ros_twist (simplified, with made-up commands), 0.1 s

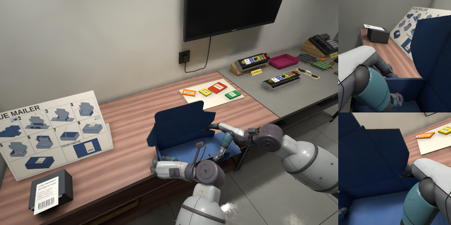R 620 -73 62, 13 80 -58, 97 -22 -7, 119, tips 22 -29 143, 29 142 146, 5 141 148. L 651 151 35, 76 3 -65, -7 -99 -13, 6, tips 24 -41 153, 32 -69 155, 5 -66 155. Base. Camera 276 251 697, 67 -28 -69, -42 -91 -4

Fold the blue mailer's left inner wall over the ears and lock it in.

right_twist: {linear: {x: 0.000, y: 0.000, z: 0.000}, angular: {x: 0.00, y: 0.00, z: 0.00}}
right_gripper: {position: 0.119}
right_thumb: {thumb_x: 0.000, thumb_y: 0.000, thumb_z: 0.000}
right_index: {index_x: 0.000, index_y: 0.000, index_z: 0.000}
right_middle: {middle_x: 0.000, middle_y: 0.000, middle_z: 0.000}
left_twist: {linear: {x: -0.008, y: 0.004, z: 0.014}, angular: {x: -0.02, y: 0.02, z: 0.00}}
left_gripper: {position: 0.006}
left_thumb: {thumb_x: 0.000, thumb_y: 0.000, thumb_z: 0.000}
left_index: {index_x: 0.002, index_y: -0.011, index_z: 0.000}
left_middle: {middle_x: 0.000, middle_y: 0.000, middle_z: 0.000}
cmd_vel: {linear: {x: 0.000, y: 0.000}, angular: {z: 0.00}}
